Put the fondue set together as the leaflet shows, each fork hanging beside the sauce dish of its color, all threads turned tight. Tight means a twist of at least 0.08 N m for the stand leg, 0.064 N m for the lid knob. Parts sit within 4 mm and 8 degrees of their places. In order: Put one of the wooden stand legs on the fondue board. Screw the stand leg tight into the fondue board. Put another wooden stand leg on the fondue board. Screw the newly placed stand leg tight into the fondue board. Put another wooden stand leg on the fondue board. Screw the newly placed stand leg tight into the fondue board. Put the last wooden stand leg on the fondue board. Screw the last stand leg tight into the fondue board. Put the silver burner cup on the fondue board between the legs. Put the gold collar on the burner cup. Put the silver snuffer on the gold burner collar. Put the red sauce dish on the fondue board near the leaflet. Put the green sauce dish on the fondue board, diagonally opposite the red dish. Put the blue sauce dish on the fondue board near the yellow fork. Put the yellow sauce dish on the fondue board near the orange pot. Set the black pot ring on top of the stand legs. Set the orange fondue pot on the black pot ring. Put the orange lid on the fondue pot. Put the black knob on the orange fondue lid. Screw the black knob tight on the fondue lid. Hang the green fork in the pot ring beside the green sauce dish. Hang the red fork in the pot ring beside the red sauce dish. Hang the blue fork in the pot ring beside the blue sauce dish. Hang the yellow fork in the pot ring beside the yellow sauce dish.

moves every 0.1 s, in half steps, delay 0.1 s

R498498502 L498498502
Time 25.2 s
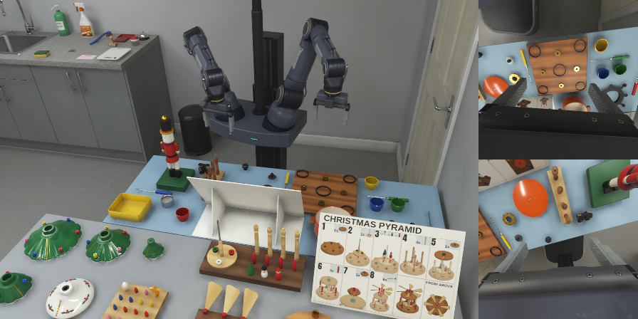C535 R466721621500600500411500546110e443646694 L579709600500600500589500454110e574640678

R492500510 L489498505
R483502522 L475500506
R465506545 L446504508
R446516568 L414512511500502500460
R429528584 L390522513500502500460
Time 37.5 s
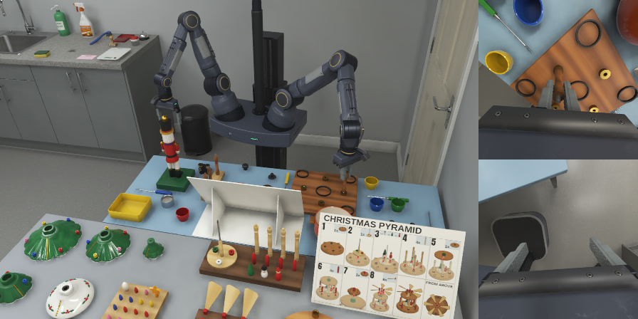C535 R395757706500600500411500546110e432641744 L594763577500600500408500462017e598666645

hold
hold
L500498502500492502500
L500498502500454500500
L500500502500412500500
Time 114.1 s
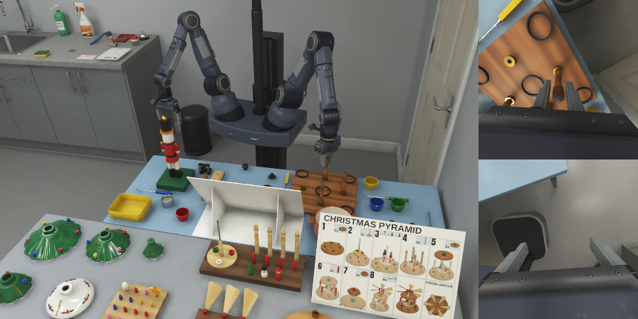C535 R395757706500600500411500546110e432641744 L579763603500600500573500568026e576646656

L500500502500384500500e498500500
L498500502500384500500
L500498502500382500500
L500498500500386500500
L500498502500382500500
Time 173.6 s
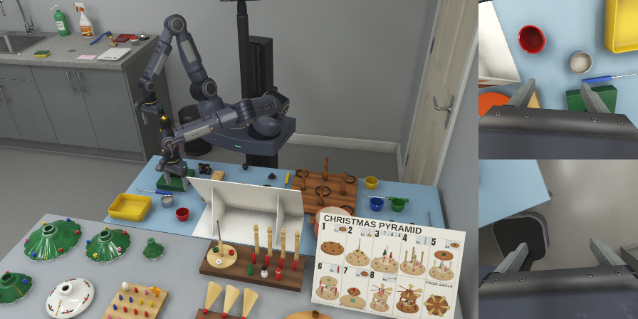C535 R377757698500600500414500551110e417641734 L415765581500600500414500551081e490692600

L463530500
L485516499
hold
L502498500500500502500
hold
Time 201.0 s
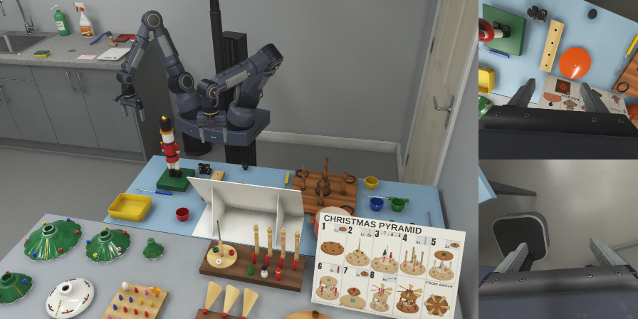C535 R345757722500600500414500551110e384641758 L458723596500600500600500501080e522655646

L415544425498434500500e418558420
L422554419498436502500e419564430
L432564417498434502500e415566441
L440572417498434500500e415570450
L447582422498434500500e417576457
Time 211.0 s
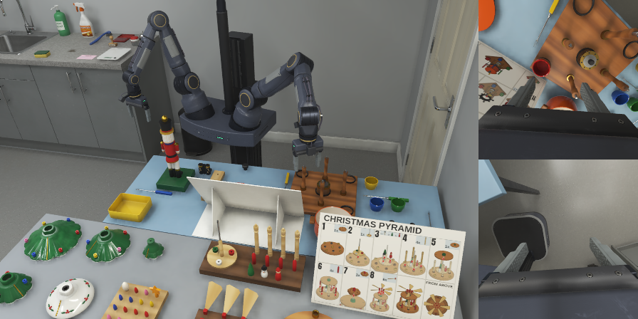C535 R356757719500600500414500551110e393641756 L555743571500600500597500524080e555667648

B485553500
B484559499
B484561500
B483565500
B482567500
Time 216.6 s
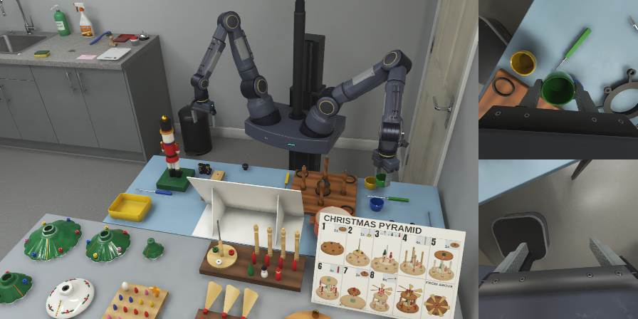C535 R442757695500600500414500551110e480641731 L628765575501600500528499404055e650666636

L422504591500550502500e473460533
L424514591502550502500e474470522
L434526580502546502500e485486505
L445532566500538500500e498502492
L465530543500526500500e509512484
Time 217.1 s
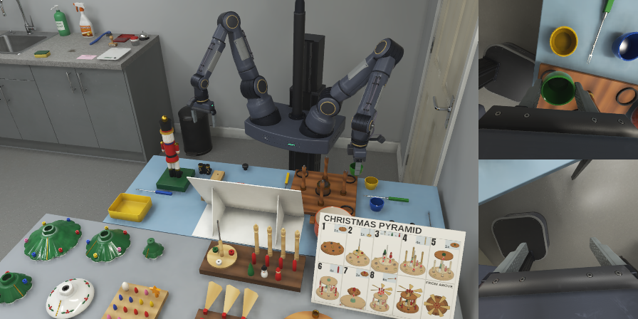C535 R442757695500600500414500551110e481641731 L609769598501600500483500402055e643656643

L482524520500516502500e510516481
L492514508
hold
hold
hold
hold
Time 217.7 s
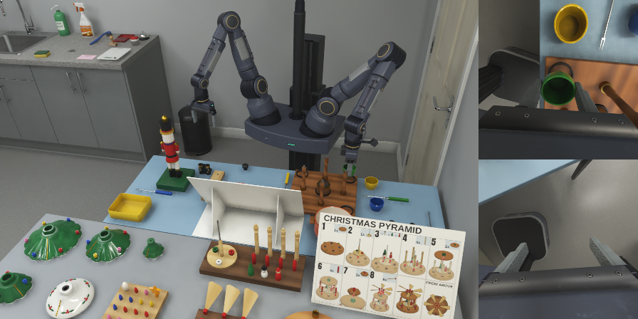C535 R442757695500600500414500551110e480641731 L605773602500600500473500404055e645659640

hold
L502500500
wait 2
L500498502
hold
L500500502
L502508498
L503516493
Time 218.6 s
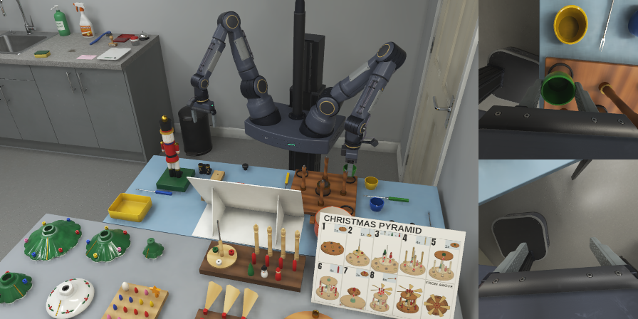C535 R442757695500600500414500551110e480641731 L605774602500600500473500404055e645659640

L503520495
L502522498
L502522500
L500516500
L498508502
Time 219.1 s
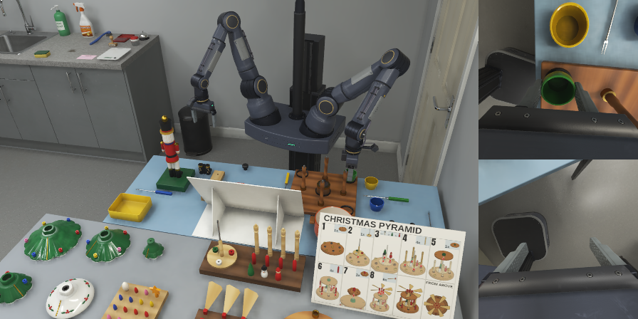C535 R442757695500600500414500551110e480641731 L606780601500600500473500404055e648664635

hold
hold
hold
L500500502500500500516
hold
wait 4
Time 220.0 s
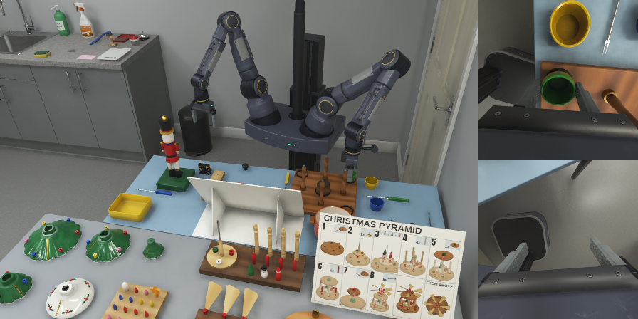C535 R442757695500600500414500551110e480641731 L606780601500600500473500404066e648665634

L500490500
L500476500
L502462500500502500500
L502452498500506500500e482466537
L507450486500514500500e488474536
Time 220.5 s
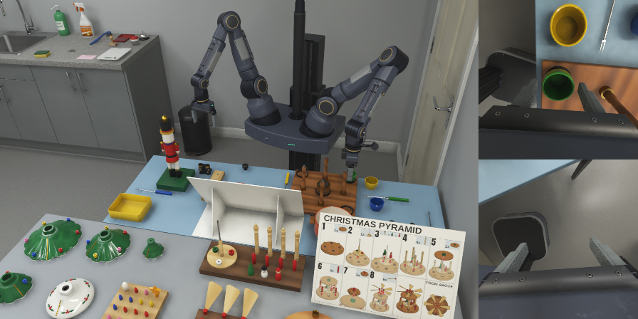C535 R442757695500600500414500551110e480641731 L606777601500600500472500404071e646661638

L515456468500524500500e501490522
L526470441500534500509e522520497
L536486414500546500500e543552472
L544502396500552500500
L547514391500554500500
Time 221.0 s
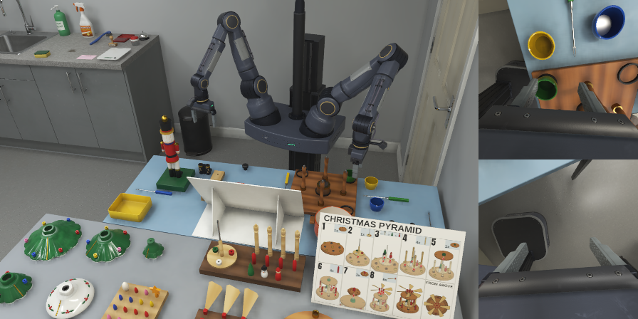C535 R442757695500600500414500551110e481641731 L611766588500600500447500415071e649663640

L546518395500554500500
L542518404500548498500
L532514425498538498500
L520508452498524498500
L513502475498514498500
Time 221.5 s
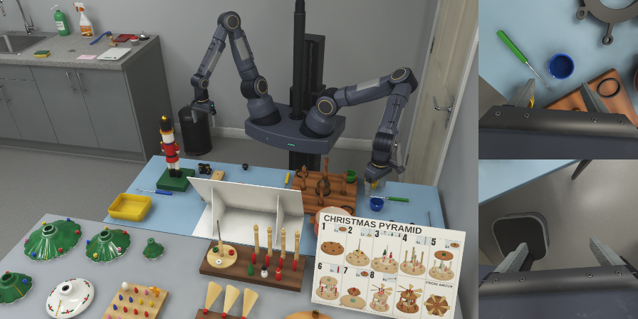C535 R442757695500600500414500551110e481641732 L622770561500600501416500446080e656682625

hold
hold
hold
hold
hold
hold
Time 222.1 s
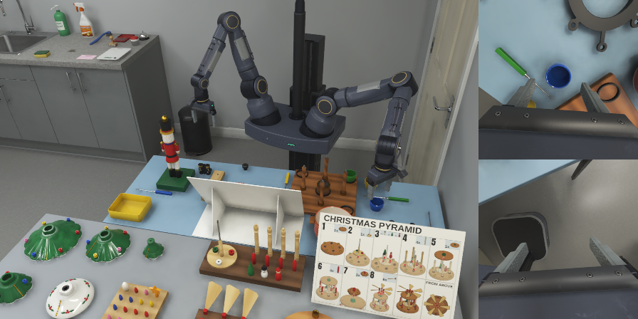C535 R442757695500600500414500551110e481641732 L624771558500600500412500452080e656684624

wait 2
L498516502500500502500e507518494
L498534502e510530490
L498550502
L498558502
L498548502
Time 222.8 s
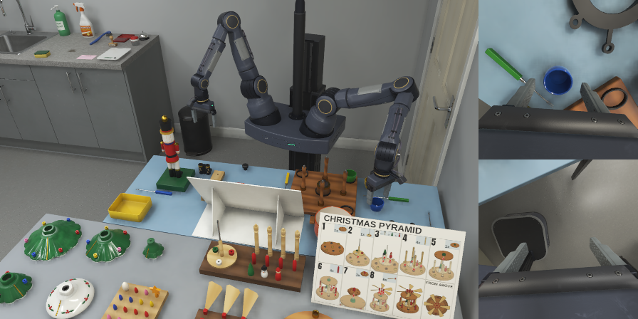C535 R442757695500600500414500551110e480641731 L624780558500600500412500452080e658689622

L500530502500500500460
L500512502500500500460
L500502502500500500460
hold
hold
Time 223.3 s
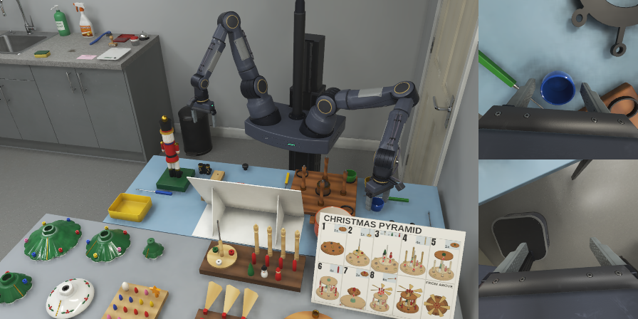C535 R442757695500600500414500551110e480641731 L624786558500600500412500452080e658693620

hold
L500498502500500500460
L498498502500500500460
L498496502500500500490
L500482502500500500490
L500464502500500500490
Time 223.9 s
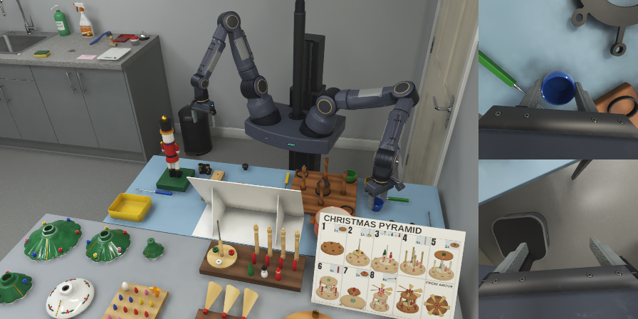C535 R442757695500600500414500551110e480641731 L623786558499600501412500452055e658693620

L497434505e496466517
L492408508e494452526
L484390518e485436532
L471384525e479428535
L457386536500502500500e474428539
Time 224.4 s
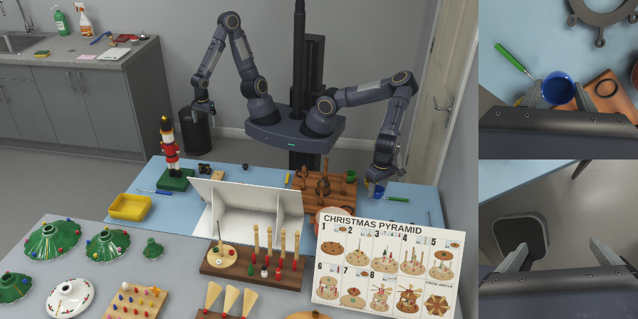C535 R442757695500600500414500551110e480641731 L622766560500600500412500452055e656682625

L447394547500504500500e470430542
L439406555500508500500e468436542
L431416559500514500500
L423428567502516502500
L415438570502516502500
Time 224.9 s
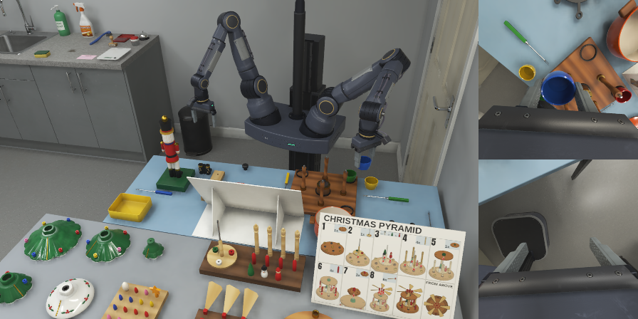C535 R442757695500600500414500551110e480641731 L607739572500600499409500458055e648663637

L410448576502518502500
L409464578500518500500
L405482581500516500500
L404500581500516502500
L410524576500518502500
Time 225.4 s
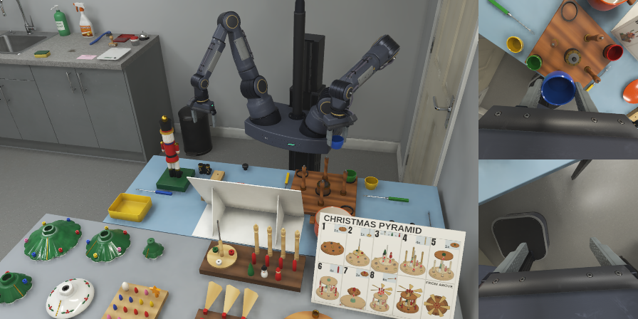C535 R442757695500600500414500551110e480641731 L582728593501600500404501473055e638652645

L417544570502518502500e430460506
L440548551500514502500e427460512
L463542529498508502500e470490486
L476542520501506504500e510524444
L477544517500508502500e518536426
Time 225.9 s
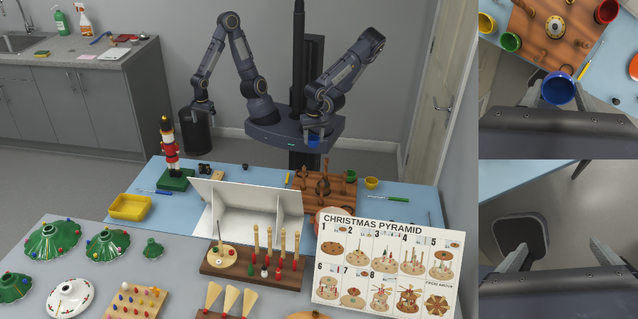C535 R441757695500600500414500551110e480641731 L564737608501600500401501485055e625645644

L477552517500508500500e509538420
L474578522500512500500e492550401
L473602525500516500500e474562387
L478606519498514502500e464564395
L487594515498512502500
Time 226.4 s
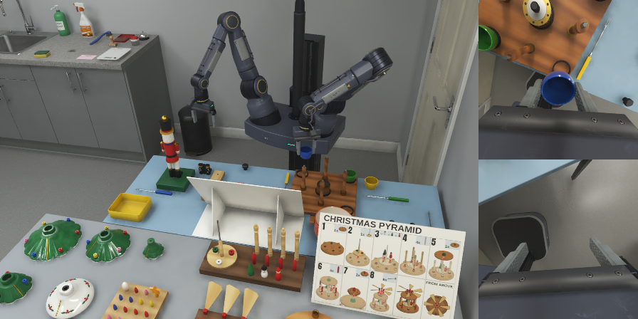C535 R442757695500600500414500551110e481641732 L558754613500600501400500494055e624659618

L494564510
L499534504500504500500
L500514502500502500500
hold
hold
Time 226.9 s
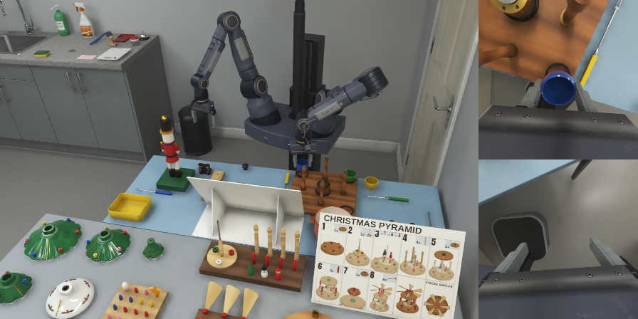C535 R442757695500600500414500551110e480641731 L555773615500600501400500502055e618668605

hold
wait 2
L502498500
hold
L502500502
hold
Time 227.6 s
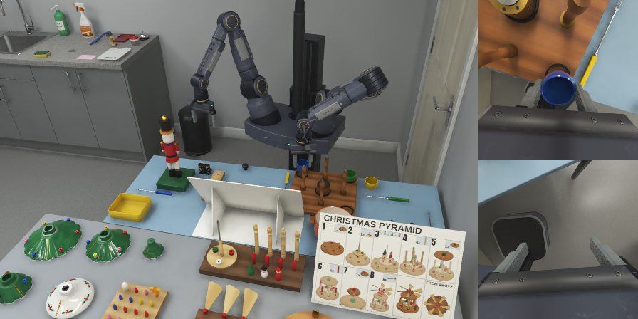C535 R441757695500600500414500551110e480641731 L555773615500600501400500502055e618668605

hold
L500508502
L503518503
L503524503
L500526502
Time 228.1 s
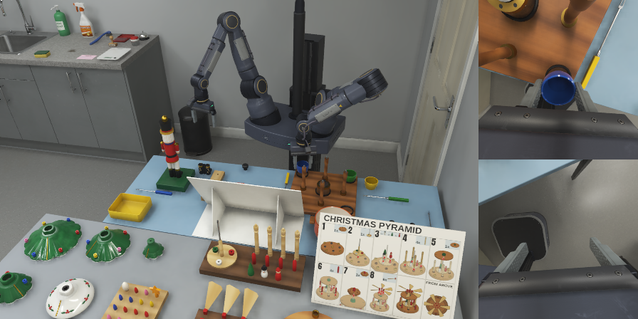C535 R441757695500600500414500551110e480641731 L556776615500600501400500502055e617670603

L500522500
L502516502
L502508502
L500502502
hold
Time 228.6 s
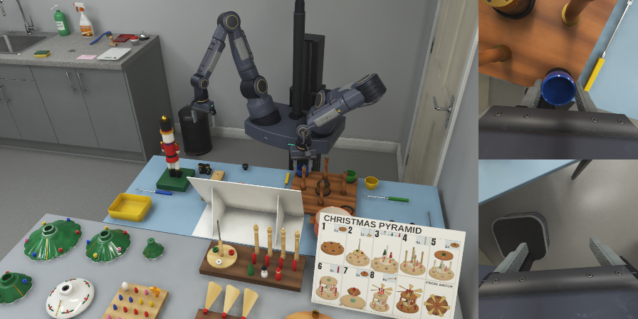C535 R441757695500600500414500551110e480641731 L556780615500600500400500502055e615673600

hold
L500500502500500500516
hold
hold
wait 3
L500490502
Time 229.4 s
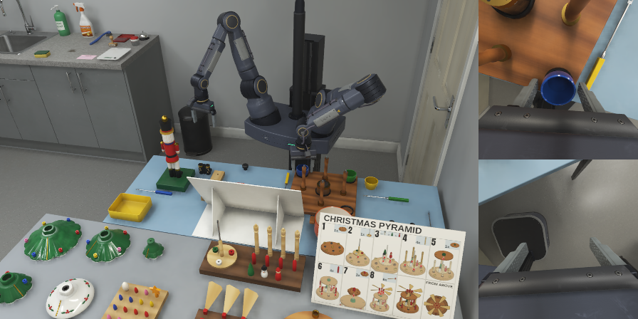C535 R441757695500600500414500551110e480641731 L556781616500600501400500502071e615674600

L500474502
L505454503500498500500
L512438508500492500500e530454551
L531432518500486500500e544442576
L558436530500480500500e553424615
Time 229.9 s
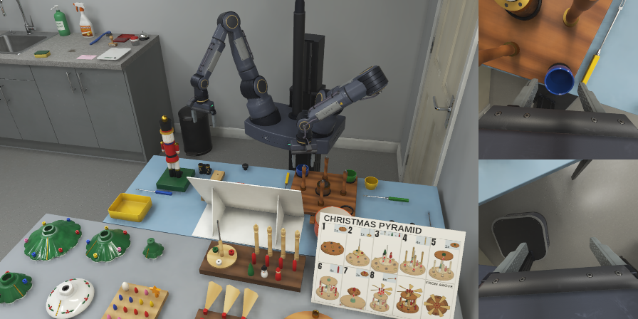C535 R441757695500600500414500551110e480641731 L557771616500600500400500499071e619666607

L575454534500476500509e543420638
L576478526500478500500e509424641
L572490519500482500500e465424645
L574494518502482500500e417424652
L592500508502478500500
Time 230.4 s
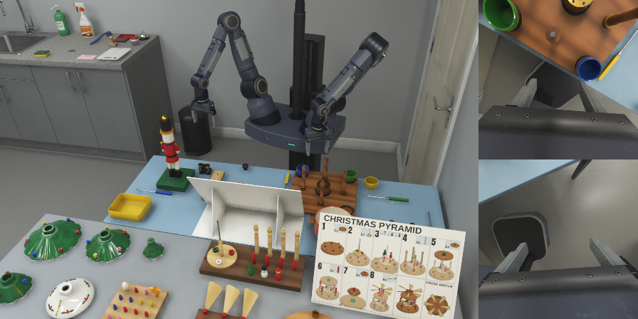C535 R442757695500600500414500551110e480641731 L574761623499600500402499481080e624645643

L611508491498474500500
L621518473498470500500
L622526458500468500500
L618530441502468498500
L606528425502468498500
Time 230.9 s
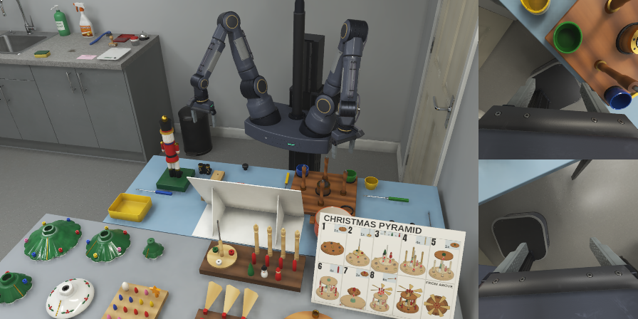C535 R441757695500600500414500551110e480641731 L604765618499600499411498455080e612638657

L589524412500470498500
L573520408500472498500
L550514423500478498500
L531506446500486498500
L514502472500494498500
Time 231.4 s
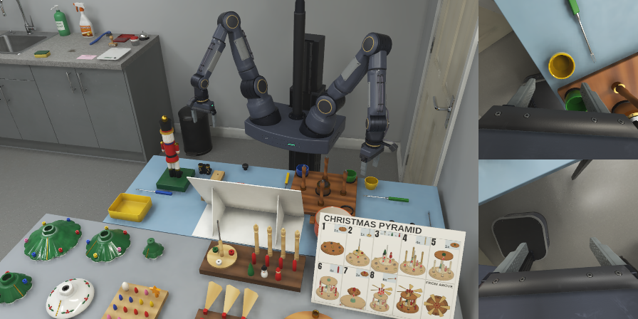C535 R442757695500600500414500551110e480641731 L626771596499600500426499433080e631649642

L504500491
hold
L498498500500500500500
L500500500
hold
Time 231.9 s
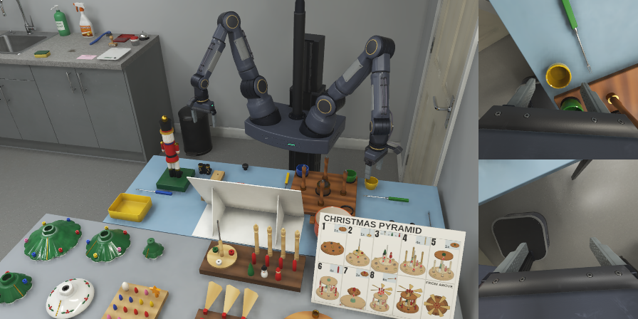C535 R442757695500600500414500551110e480641731 L628771593500600500428500431080e632650640

L498512502
L497528503
L498546500
L500558500
L500552502
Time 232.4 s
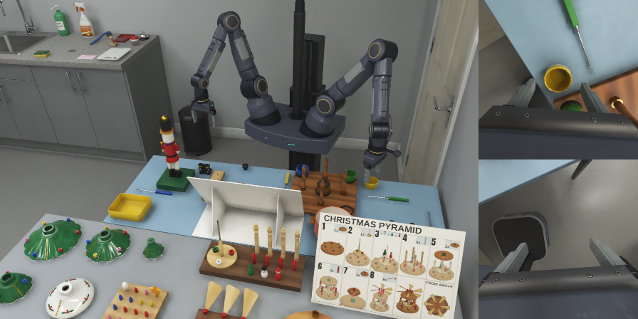C535 R442757695500600500414500551110e480641731 L628775593500600500428500431080e636654636

L500536502500500500460
L498518502500500500460
L498506502500500500460
L500500502500500500460
L500498500500500500460
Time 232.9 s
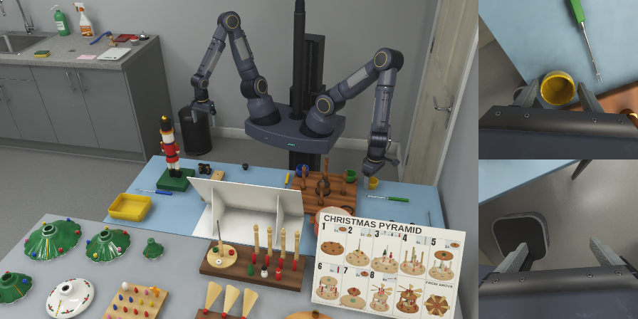C535 R442757695500600500414500551110e480641731 L627786593500600500428500431062e639659630

L500498500500500500490
L500498502500500500490
L500488502500500500490
L500472500500498500500
L494450493500488500500
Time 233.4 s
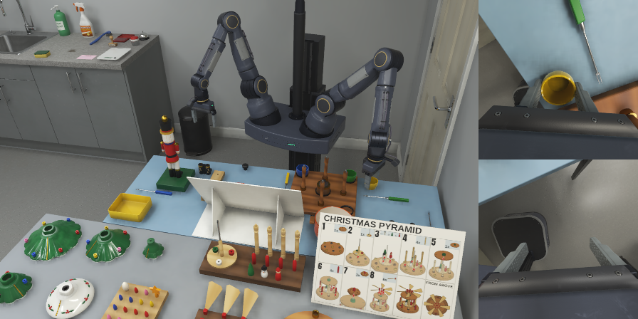C535 R442757695500600500414500551110e480641731 L628785592500600500428500431055e639659631

L484430485500478500500
L467426464500470500500
L449436440500464500500
L433454421500460500500e493510469
L422472411500458500500
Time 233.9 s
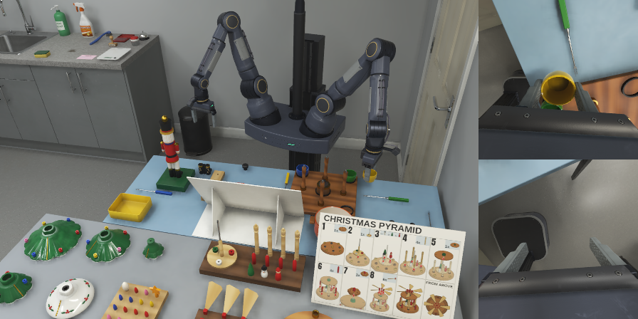C535 R442757695500600500414500551110e480641731 L621768584500600500445500416055e632652635

L416490402500456500500
L416504402498456500500
L422518409498458500500
L433530421498462500500
L451534445498470500500
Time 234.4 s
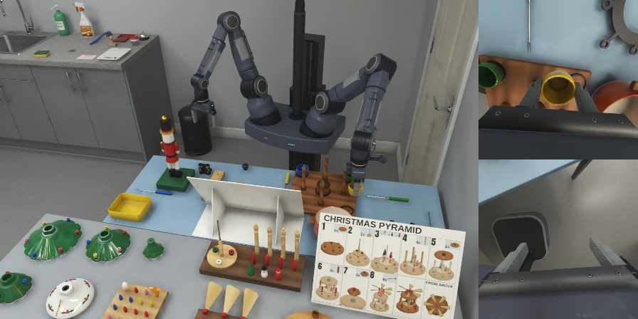C535 R442757695500600500414500551110e480641731 L599767559500600501482501402055e628663615

L473530471498482500500
L492518490498492500500
L500506498
hold
hold
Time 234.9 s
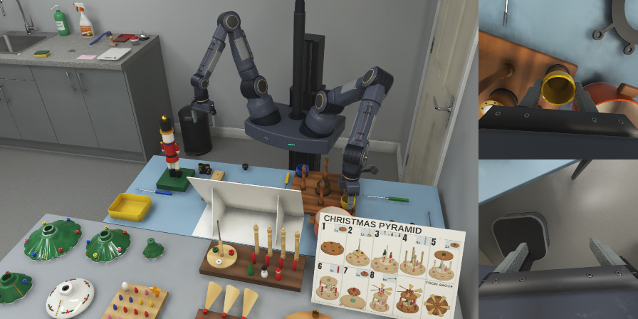C535 R442757695500600500414500551110e481641732 L591774550500600500498500400055e623670606

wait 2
L500508502
L498518502
L498524502
L500522502
L500520502
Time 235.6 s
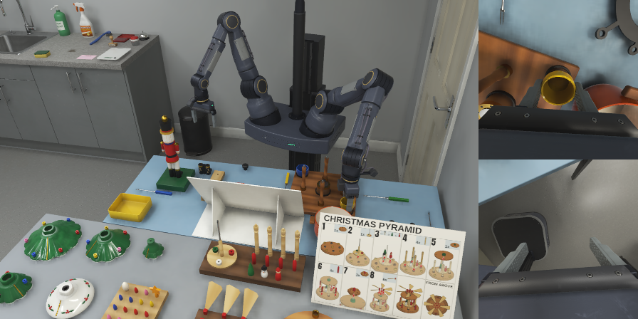C535 R442757695500600500414500551110e480641731 L591777550500600500498500400055e623671605

L502516502
L500508502
hold
hold
L500502502500500500516
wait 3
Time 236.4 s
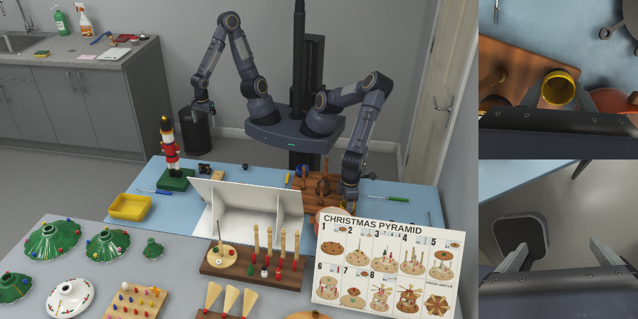C535 R442757695500600500414500551110e480641731 L591781550500600500498500400055e623673603

L500500502
hold
L500488502
L500472502
L500458502500494500500
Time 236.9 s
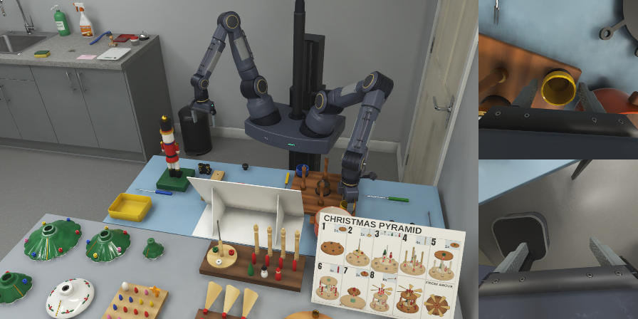C535 R442757695500600500414500551110e480641731 L591780551500600500498500400071e623673603

L500450500500484500500e502480518
L507444496500462500500
L521438491500434500500
L537446481500412500479
L555464471500402500500
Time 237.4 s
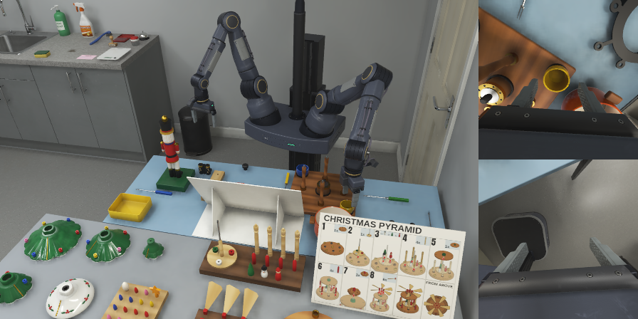C535 R442757695500600500414500551110e481641732 L593768550500600500520500402071e622666609

L568486464500396500500
L577504460500390498500
L579520460500388498500e505528476
L575528460500390500500
L578534462500386500500
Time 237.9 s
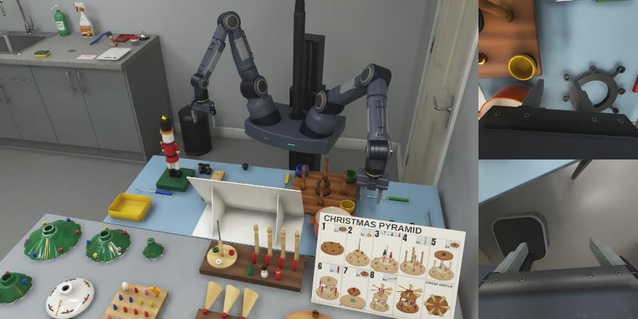C535 R442757695500600500414500551110e481641732 L611764539500600500596500471050e622668607

L574534463498390498500
L572534463498392498500
L568530464498398500500
L557522471500414500500
L537510481500444498500
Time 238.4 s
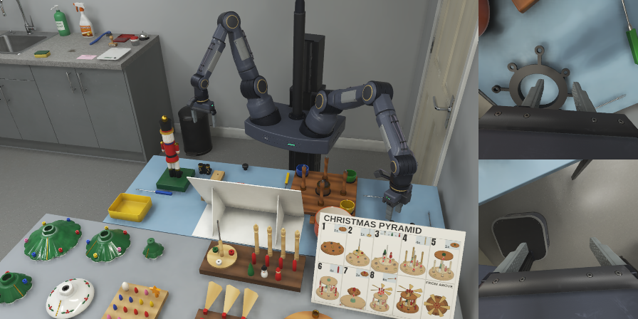C535 R442757695500600500414500551110e481641732 L631774528500600500573500568050e622680598

L523502491498468498500
L510498498498488500500
hold
hold
hold
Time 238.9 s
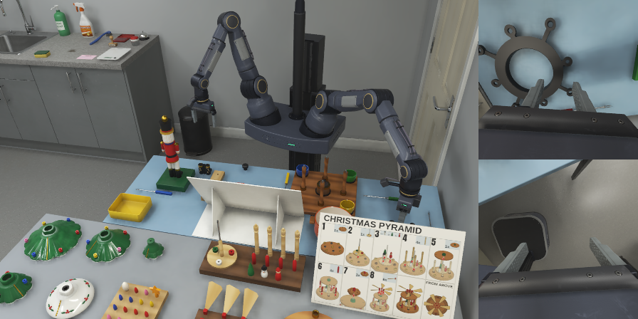C535 R442757695500600500414500551110e481641732 L637775525500600500551500586050e623685596

hold
hold
L498496502
hold
L498498502
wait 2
L500514502
